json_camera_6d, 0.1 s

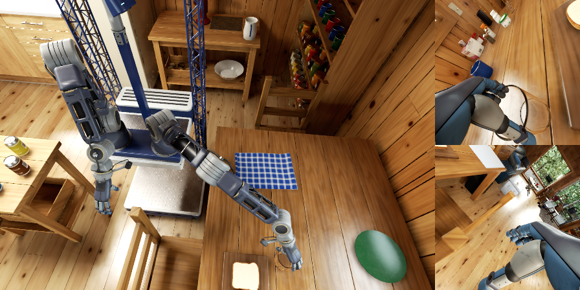R -410 216 879, -3 59 81, -9 80 -59, 81, tips 13 -8 104, 18 86 105, 3 87 105, -11 87 102. L 287 475 941, -2 59 81, -60 -65 46, 78, tips 12 7 104, 18 -85 105, 4 -82 106, -10 -79 102. Camera 1116, 2 -59 -81
{"right": {"position": [-0.410, 0.216, 0.879], "rotation": [0.995, 0.089, -0.033, -0.091, 0.804, -0.587], "gripper": 0.081, "thumb": [0.013, -0.008, 0.104], "index": [0.018, 0.086, 0.105], "middle": [0.003, 0.087, 0.105], "ring": [-0.011, 0.087, 0.102]}, "left": {"position": [0.287, 0.475, 0.941], "rotation": [-0.801, 0.471, -0.370, -0.598, -0.654, 0.462], "gripper": 0.078, "thumb": [0.012, 0.007, 0.104], "index": [0.018, -0.085, 0.105], "middle": [0.004, -0.082, 0.106], "ring": [-0.010, -0.079, 0.102]}}

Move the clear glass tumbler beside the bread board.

{"right": {"position": [-0.410, 0.216, 0.879], "rotation": [0.995, 0.089, -0.034, -0.091, 0.804, -0.588], "gripper": 0.059, "thumb": [0.013, 0.005, 0.105], "index": [0.018, 0.074, 0.105], "middle": [0.003, 0.075, 0.105], "ring": [-0.011, 0.076, 0.102]}, "left": {"position": [0.287, 0.476, 0.944], "rotation": [-0.801, 0.471, -0.370, -0.599, -0.655, 0.462], "gripper": 0.080, "thumb": [0.012, 0.009, 0.103], "index": [0.018, -0.087, 0.105], "middle": [0.004, -0.084, 0.106], "ring": [-0.010, -0.081, 0.102]}}
